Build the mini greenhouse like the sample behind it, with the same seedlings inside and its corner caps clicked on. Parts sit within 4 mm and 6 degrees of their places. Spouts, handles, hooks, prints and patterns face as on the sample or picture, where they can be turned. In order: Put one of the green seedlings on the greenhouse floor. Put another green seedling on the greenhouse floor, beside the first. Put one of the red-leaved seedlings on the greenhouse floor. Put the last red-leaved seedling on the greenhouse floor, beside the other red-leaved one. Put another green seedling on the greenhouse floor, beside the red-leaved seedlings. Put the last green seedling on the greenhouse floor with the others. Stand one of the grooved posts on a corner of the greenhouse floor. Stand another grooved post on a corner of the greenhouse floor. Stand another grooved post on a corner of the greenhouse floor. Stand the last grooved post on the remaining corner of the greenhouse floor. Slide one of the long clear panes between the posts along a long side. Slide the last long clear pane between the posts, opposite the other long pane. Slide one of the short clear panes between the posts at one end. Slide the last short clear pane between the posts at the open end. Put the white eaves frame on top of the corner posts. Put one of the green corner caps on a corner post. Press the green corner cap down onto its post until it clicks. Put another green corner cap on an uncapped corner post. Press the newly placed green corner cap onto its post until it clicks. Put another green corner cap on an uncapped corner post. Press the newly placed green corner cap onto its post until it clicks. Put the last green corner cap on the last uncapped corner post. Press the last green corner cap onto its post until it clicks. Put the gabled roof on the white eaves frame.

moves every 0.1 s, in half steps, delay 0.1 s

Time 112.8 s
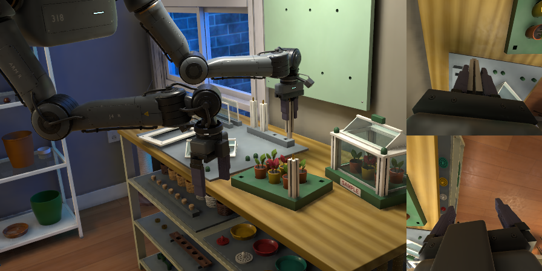C518 R498616503500600500441500419094e408565509 L571618635500600501414500449027e488561617

L517502394498490501500
L517504394498492501500
L519502393499492498500
L517502394499492498500
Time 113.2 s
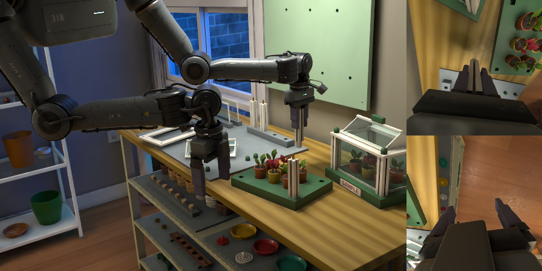C518 R498616503500600500441500419094e408565509 L575619611500600500418500443027e491559607

L517504394500492500500
L520502395500492500500e520478446
L520502395500492500500
L516508396500492500500
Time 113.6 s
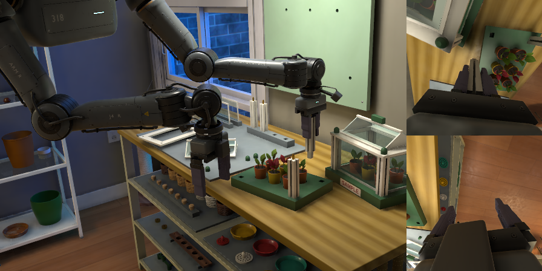C518 R498616503500600500441500419094e408565509 L579620588500600500421500438027e496554594

L516512401499492498500
L512524429499494498500
L508532461500496500500
L503522483
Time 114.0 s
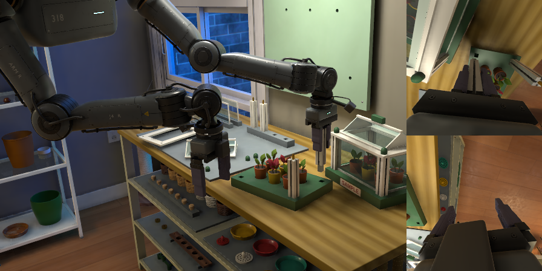C518 R498616503500600500441500419094e408565509 L582625571500600500425500434027e501546584

hold
hold
hold
hold
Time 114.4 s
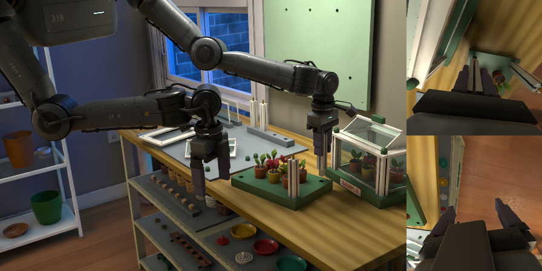C518 R498616503500600500441500419094e408565509 L582626571500600500425500434027e501546583

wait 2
L499508498500508500500
L499516498500514500500
L499522498500512500500
L500522500
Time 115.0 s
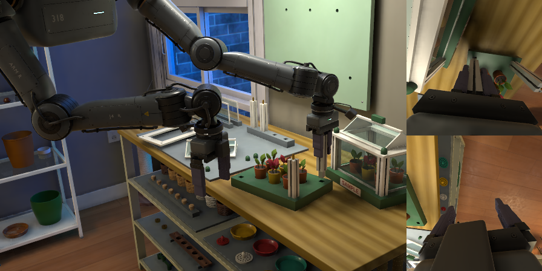C518 R498616503500600500441500419094e408565509 L582628570500600500420500439027e502546583

L500524500500502500500
L497524499
L496516500
hold
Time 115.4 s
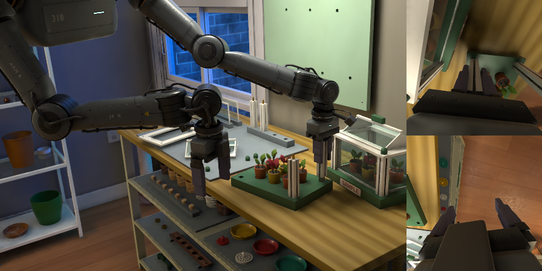C518 R498616503500600500441500419094e408565509 L582632570500600500419500441027e503545584

L496508502
hold
L496506502500500500500
L494514501
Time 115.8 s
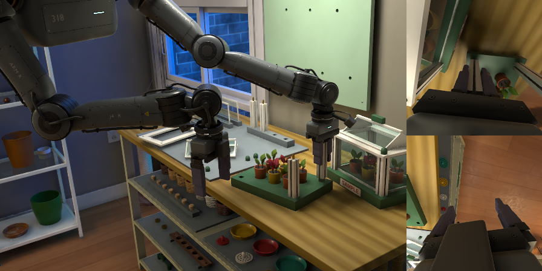C518 R498616503500600500441500419094e408565509 L582633570500600500419500441027e503545584

L494522501
L492526502
L492524502
L492518502
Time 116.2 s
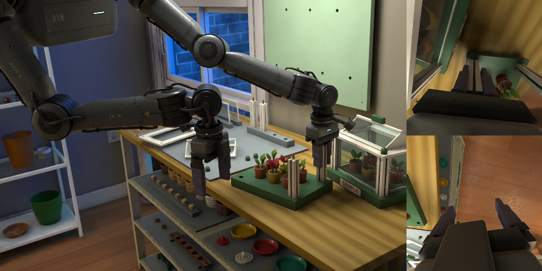C518 R498616503500600500441500419094e408565509 L582636570501600500419501441027e503544584

hold
hold
L496508502
L498502501500500500514
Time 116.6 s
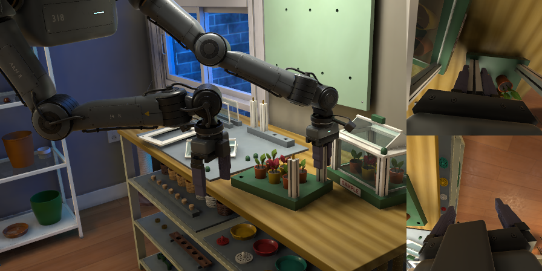C518 R498616503500600500441500419094e408565509 L582636570500600500419500441027e504543584

L501500502
hold
hold
hold
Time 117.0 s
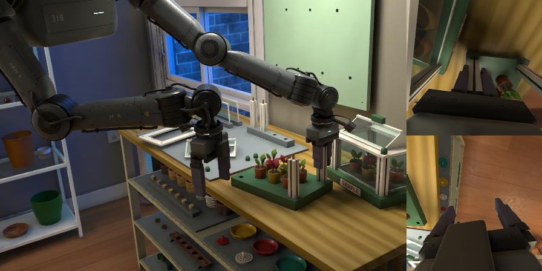C518 R498616503500600500441500419094e408566509 L582636570500600500419500441030e504543584

hold
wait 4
L499500498
hold
hold
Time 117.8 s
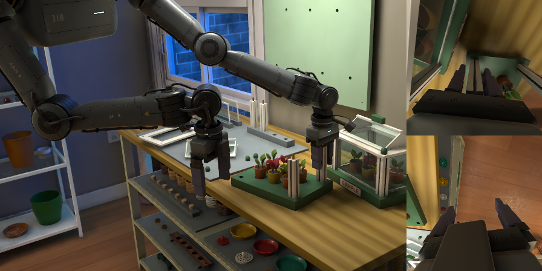C518 R498616503500600500441500419094e408565509 L582636570500600500419500441041e504543584

hold
L500470500
L500436500
L500414500e479520503
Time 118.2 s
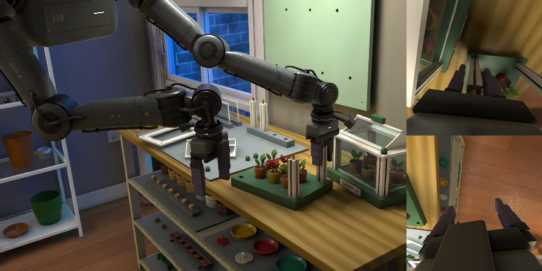C518 R498616503500600500441500419094e408565509 L582629570500600500419500441041e502546583

L499402503e488518517
L496410520e497518535
L491432540
L482458573501502502500
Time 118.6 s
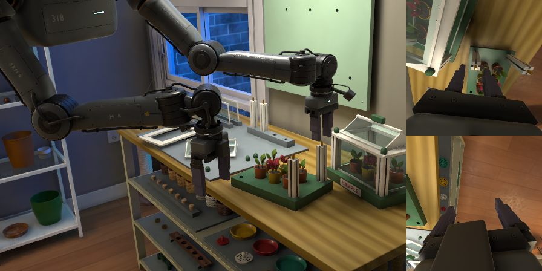C518 R498616503500600500441500419094e408565509 L581610575501600500419501441041e499550590

L478478595
L475492608499504503500
L476498610
L477500609500502500500
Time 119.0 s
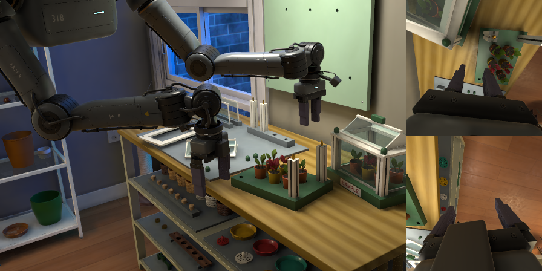C518 R498616503500600500441500419094e408565509 L576607597500600500418500443041e495557608

L477500607
L477500609501502502500
L477500609501502502500
L477500609500502500500
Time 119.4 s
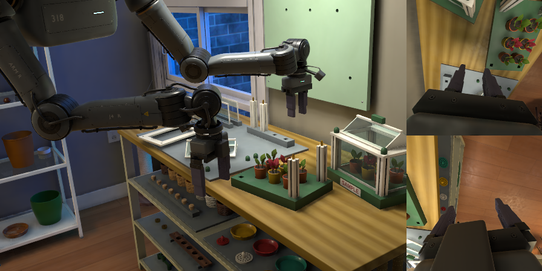C518 R498616503500600500441500419094e408565509 L571607622500600500417500444041e489560622

L476500605
L477500607500502500500
L477500607502504499500
L477500607
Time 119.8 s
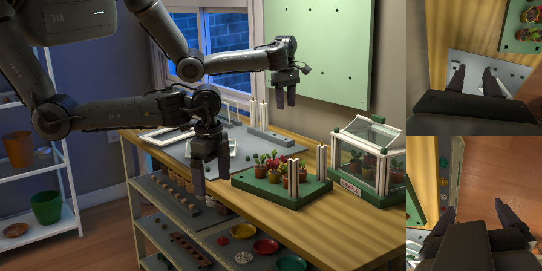C518 R498616503500600500441500419094e408565509 L565607645500600500416500446041e484561630

L477500607501502502500
L477500609
L479500608502502499500
L476500605
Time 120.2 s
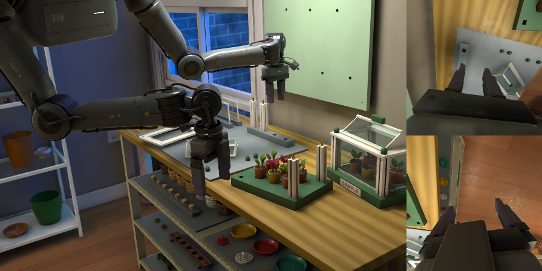C518 R498616503500600500441500419094e408565509 L560607670500600500415500447041e484560635

L476500605500502500500
L478502606
L480508601503502501500
L484522572503502501500
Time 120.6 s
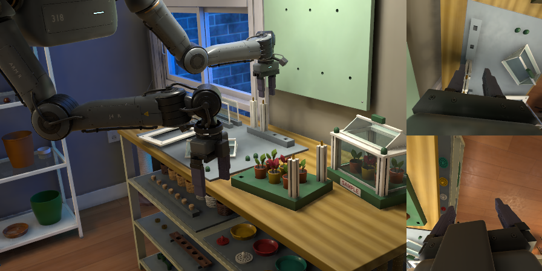C518 R498616503500600500441500419094e408565509 L555608693500600500414500448041e487555641

L492532542
L497522517
hold
L500500500
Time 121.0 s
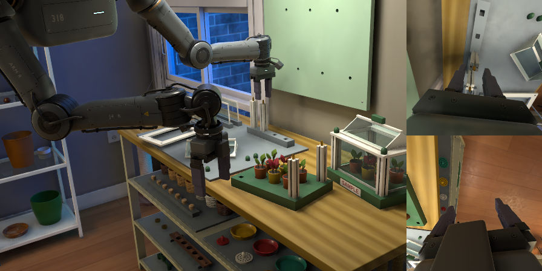C518 R498616503500600500441500419094e408565509 L554612699500600500414500449041e490554642

hold
hold
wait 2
L500528500500502500500
L500558500
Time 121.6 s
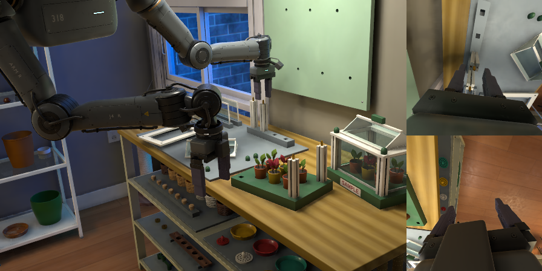C518 R498616503500600500441500419094e408565509 L554615699500600500414500449041e490554641

L501578497500502500500
L502584499
L500568500
L500548500
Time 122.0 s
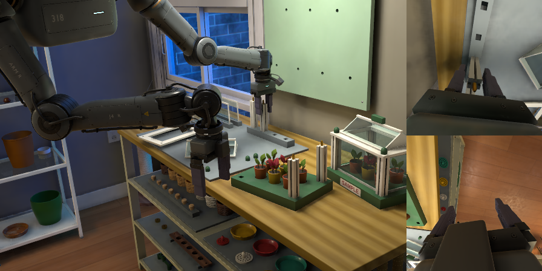C518 R498616503500600500441500419094e408565509 L554632698500600500413500450041e495551639

L500524500
hold
hold
L500500500500502500460
hold
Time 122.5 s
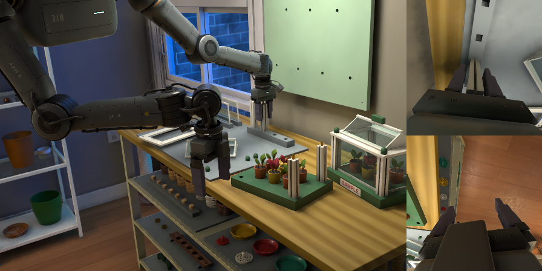C518 R498616503500600500441500419094e408565509 L554635698500600500413500450041e495550640

hold
hold
hold
hold
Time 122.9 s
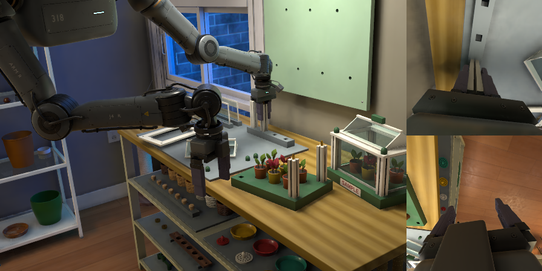C518 R498616503500600500441500419094e408565509 L554635698500600500413500451027e495550640

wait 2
L500470500
L499440498
L497432488500498500500
L490436471
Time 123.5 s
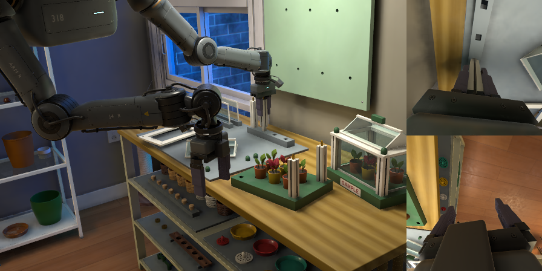C518 R498616503500600500441500419094e408565509 L554626698500600501413500450027e492554638

L481454438498496501500
L472476411498494501500
L467494396498494501500
L468504393498496501500
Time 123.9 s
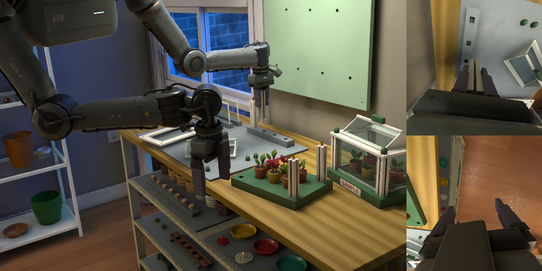C518 R498616503500600500441500419094e408565509 L549617683500600501415501448027e478563633

L469506395498496501500
L467504396498494501500
L467504396498494501500
L467506396498494501500
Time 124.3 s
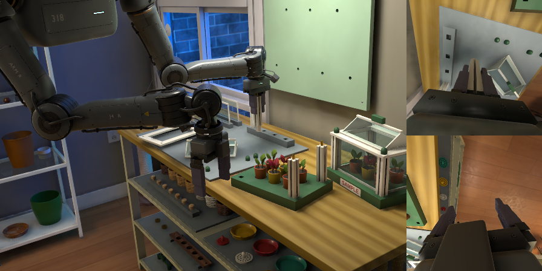C518 R498616503500600500441500419094e408565509 L542618660501600500417501445027e464568631

L467506396498494501500
L467504396500494500500e451508495
L467504396501494502500e454508491
L467504396498494501500e466504499
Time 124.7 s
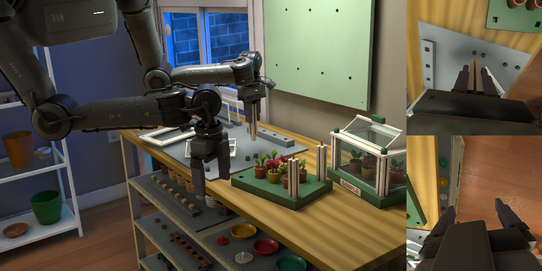C518 R498616503500600500441500419094e408565509 L535619637500600501419501441027e453570631

L468504398498494501500e478502506
L471502399500494500500e487500506
L470502397500496500500e496498506
L468504398498496501500e496500495
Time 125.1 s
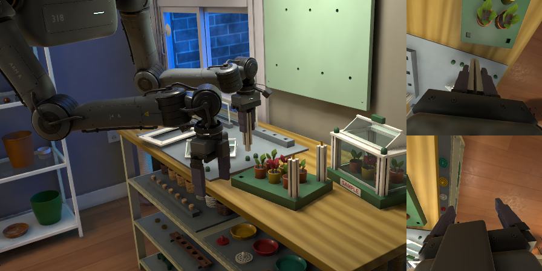C518 R498616503500600500441500419094e408565509 L528620613500600501422501438027e450570633

L469508400498494501500e493504486
L471514405
L479524430499496498500
L489530459
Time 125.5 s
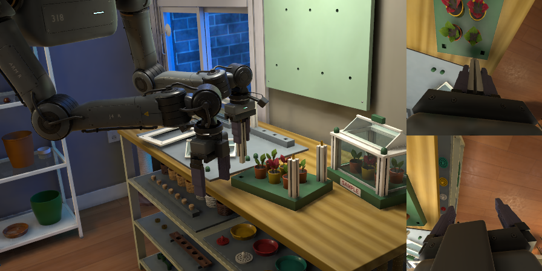C518 R498616503500600500441500419094e408565509 L522622592500600500424500435027e449571629

L494522483
L498508496
hold
hold
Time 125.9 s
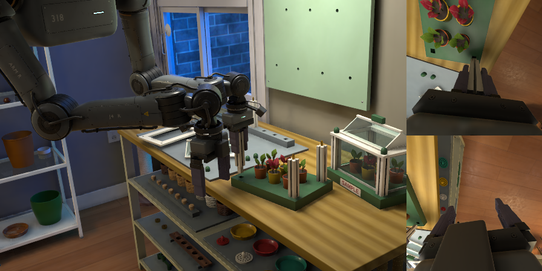C518 R498616503500600500441500419094e408565509 L520626589500600500425500434027e448572625

hold
hold
hold
L500514500501502502500
L502528499500504500500
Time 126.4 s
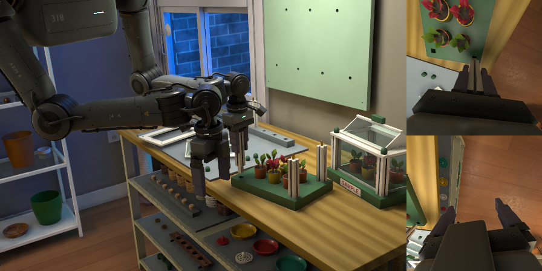C518 R498616503500600500441500419094e408565509 L521627589500600500424500435027e447572624

L499532498500504500500
L497528499
L498516501
L496510502
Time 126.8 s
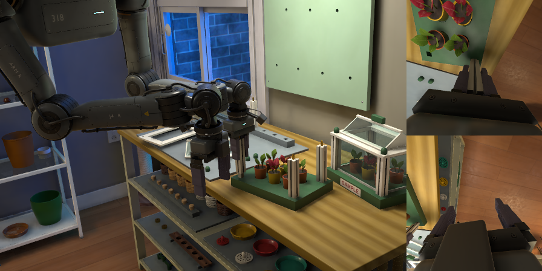C518 R498616503500600500441500419094e408565509 L521632588500600500423500436027e444572617

hold
hold
L498512501
L496522502
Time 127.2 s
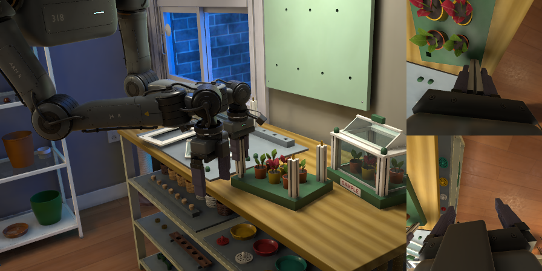C518 R498616503500600500441500419094e408565509 L521633588500600500423500436027e444573616

L496524502
L496524502
L496518502
hold
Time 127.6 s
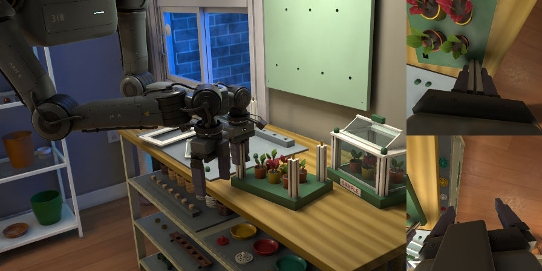C518 R498616503500600500441500419094e408565509 L521636588500600500423500436027e442573611

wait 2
L496506502
L498502501500500500514
hold
L500500500
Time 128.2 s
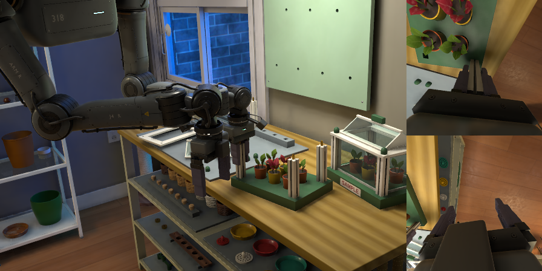C518 R498616503500600500441500419094e408565509 L521636588500600500423500436027e442573612

L500500500
hold
hold
L500470500
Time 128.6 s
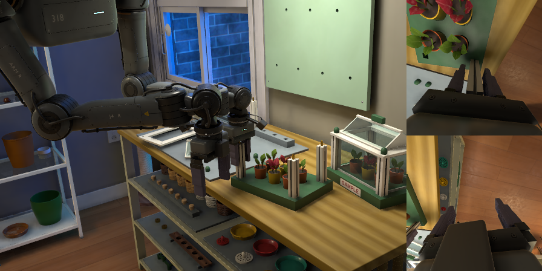C518 R498616503500600500441500419094e408565509 L521636588500600500423500436041e442573612

L503438501
L504414505
L500404504
L500414518
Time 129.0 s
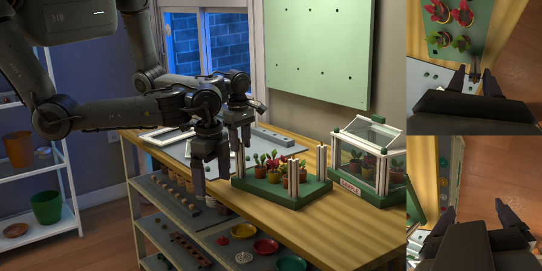C518 R498616503500600500441500419094e408565509 L521619589501600500423501436041e453569633

L504430536
L512454565498502501500
L518474591498504501500e472496520
L519490602501504502500e461504501
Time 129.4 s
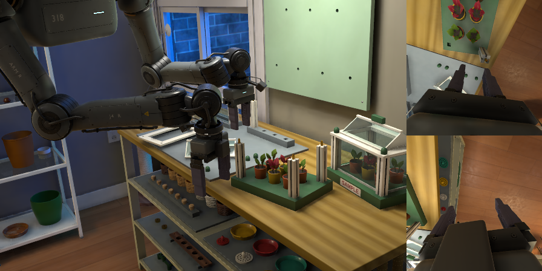C518 R498616503500600500441500419094e408565509 L524608603500600499422500437041e453566643

L520498606503504501500e470504497
L521500608502504499500e483502497
L521500608500504500500e492500497
L522500605500504500500e503500496
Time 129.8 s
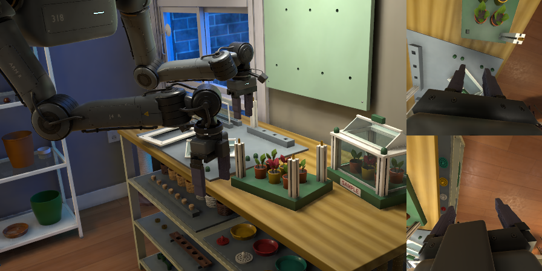C518 R498616503500600500441500419094e408565509 L528607626500600499420499440041e448567641

L524500604502504499500e506506486
L522500605502504499500e509508478
L520500606502504499500e521504483
L520500606502504499500
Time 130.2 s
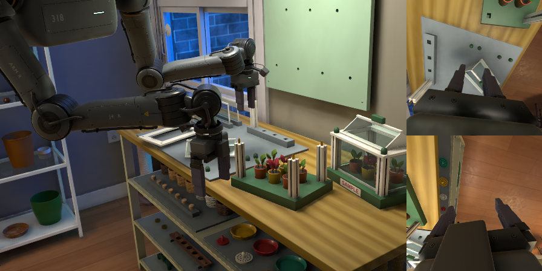C518 R498616503500600500441500419094e408565509 L532607650500600499418500442041e451568638

L523498607
L522498605502504499500
L522500605502504499500
L523500607503504501500
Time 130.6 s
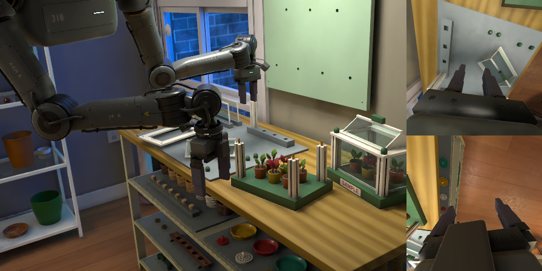C518 R498616503500600500441500419094e408565509 L537607673500600499417500445041e461567638

L525498606503504501500
L525496606502504499500
L523498607502504499500
L522502605
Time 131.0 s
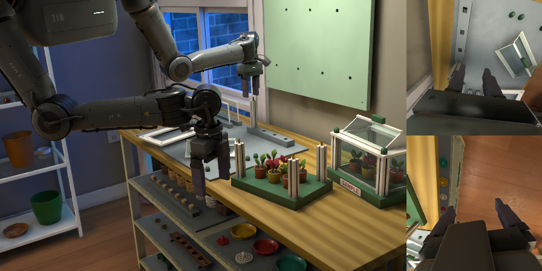C518 R498616503500600500441500419094e408565509 L541607697500600499415499447041e476561643

L521508599502502499500
L515520573502502499500
L509528542502502499500
L506522517
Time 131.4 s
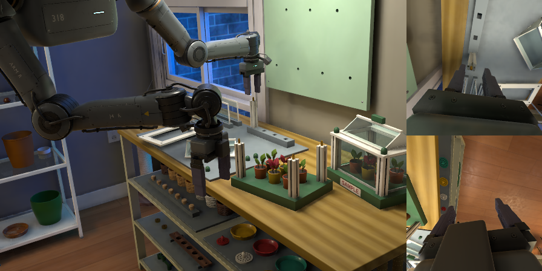C518 R498616503500600500441500419094e408565509 L544612713500600499414499449041e487552648

hold
hold
hold
hold
hold
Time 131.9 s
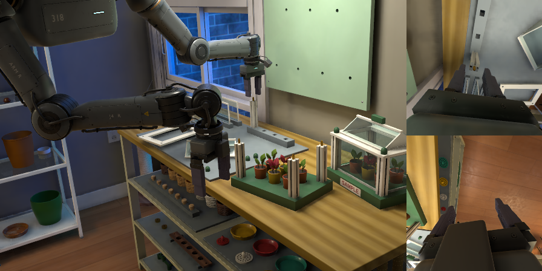C518 R498616503500600500441500419094e408565509 L545612713500600500414500449041e487552648

hold
L500526500500504500500
L500556500500510500500
L498578501500510500500
L499584503500508500500
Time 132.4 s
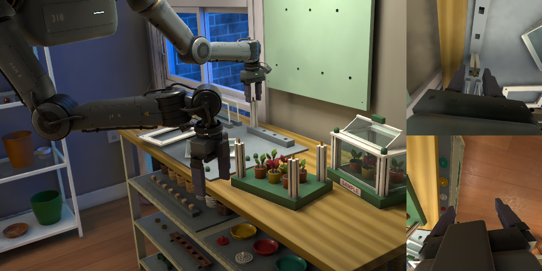C518 R498616503500600500441500419094e408565509 L545623714500600500412500453041e490550647

L501570502
L502548499502502499500
L500524500
hold
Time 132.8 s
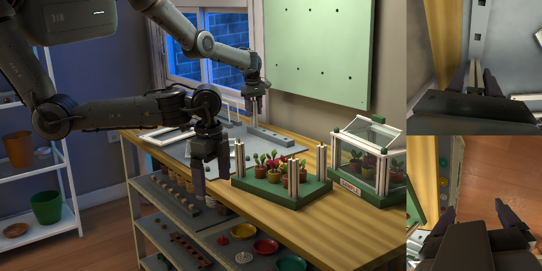C518 R498616503500600500441500419094e408565509 L545635713500600500411500455041e492547650

hold
L500498500500500500460
hold
L500500500
hold
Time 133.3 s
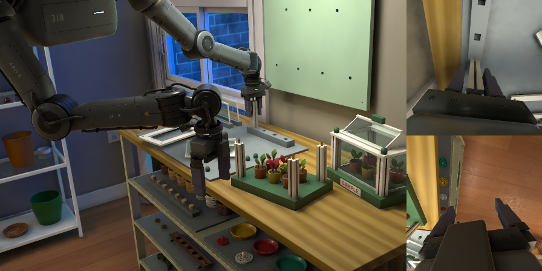C518 R498616503500600500441500419094e408565509 L545635713500600500411500455041e492547649

hold
hold
hold
hold
L500470500
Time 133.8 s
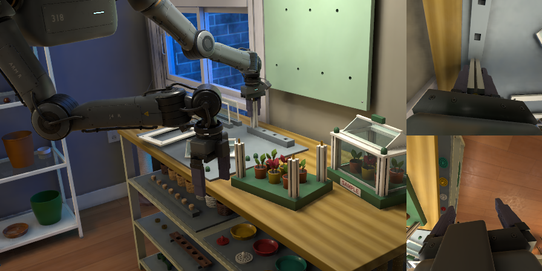C518 R498616503500600500441500419094e408565509 L545635714500600500411500455027e492547650

L500440500
L500432487
L500434469500498500500
L501454437498494501500
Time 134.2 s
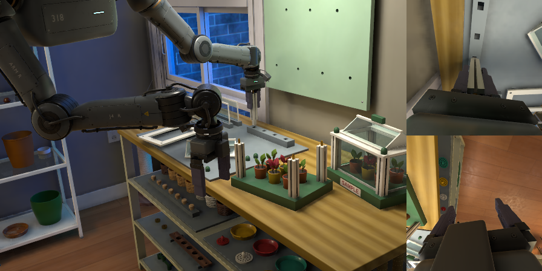C518 R498616503500600500441500419094e408565509 L545622712501600501411501455027e488553645

L502476408498494501500
L501494393499494503500
L501504388498492501500
L502506390498492501500
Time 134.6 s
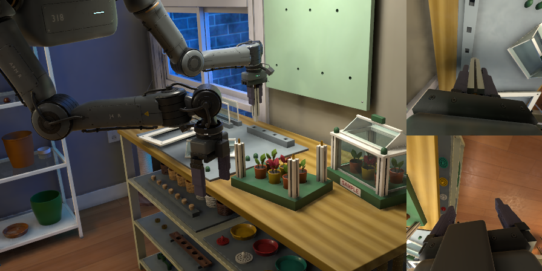C518 R498616503500600500441500419094e408565509 L545617692500600501413500451027e478562635

L502506390498492501500
L500506391500492500500
L500504391500492500500
L500504391498492501500
